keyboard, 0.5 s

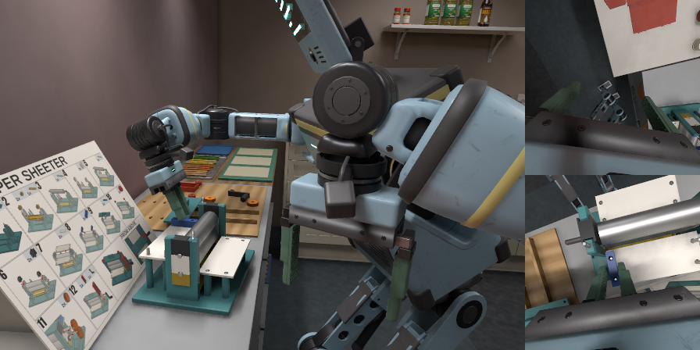R -185 344 847, 40 91 -7, -17 0 -99, 21. L 93 232 362, 0 100 0, -85 1 52, 110. Base. Camera 471, 1 27 96, 100 -3 0

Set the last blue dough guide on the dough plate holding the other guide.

R> a31 r59 w27 q1 j3 z8
